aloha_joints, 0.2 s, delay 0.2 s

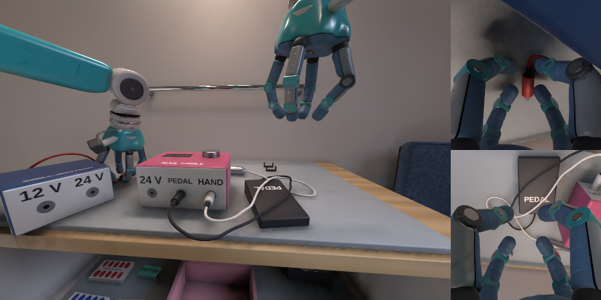R joints 118 68 -85 126 113 -82 44, 364 -182 178, 10 -1 -99, 81 59 7, 37, tips 0 -25 123, 25 0 123, 0 25 123, -25 0 124. L joints 97 33 -87 72 83 -85 4, 589 144 31, 19 23 -95, -58 81 8, 29, tips 0 22 123, 21 0 123, 0 -21 122, -21 0 123. Torso joints 321. Base. Camera 169 -23 165, 95 -24 -19, -24 -97 0
[1.686, 0.575, -1.518, 1.259, 1.451, -1.481, 0.074, 0.23, 0.000, 0.022, 0.123, 0.021, 0.000, 0.123, 0.000, -0.021, 0.122, -0.021, 0.000, 0.123, 2.058, 1.189, -1.485, 2.198, 1.972, -1.439, 0.771, 0.29, 0.000, -0.025, 0.123, 0.025, 0.000, 0.123, 0.000, 0.025, 0.123, -0.025, 0.000, 0.124, 0.321, 0.000, 0.000, 0.000]

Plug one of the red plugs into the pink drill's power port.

[1.681, 0.586, -1.514, 1.280, 1.440, -1.464, 0.087, 0.25, 0.000, 0.022, 0.123, 0.023, 0.000, 0.123, 0.000, -0.022, 0.123, -0.022, 0.000, 0.123, 2.058, 1.189, -1.486, 2.198, 1.972, -1.439, 0.771, 0.29, 0.000, -0.025, 0.123, 0.025, 0.000, 0.123, 0.000, 0.026, 0.123, -0.026, 0.000, 0.123, 0.321, 0.000, 0.000, 0.000]
